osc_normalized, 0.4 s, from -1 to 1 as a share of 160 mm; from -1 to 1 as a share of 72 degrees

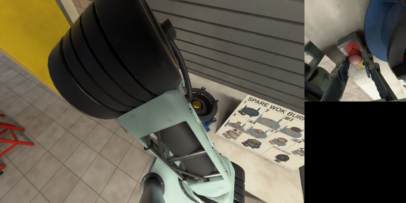R 239 119 99, -8 -30 -95, 97 -26 0, 34. Base. Camera -21 168 710, 45 25 -86, 49 -87 0

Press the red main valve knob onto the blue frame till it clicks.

[-0.009, 0.005, -0.101, -0.003, 0.006, 0.000, 0.99, 0.000, 0.000, 0.000]
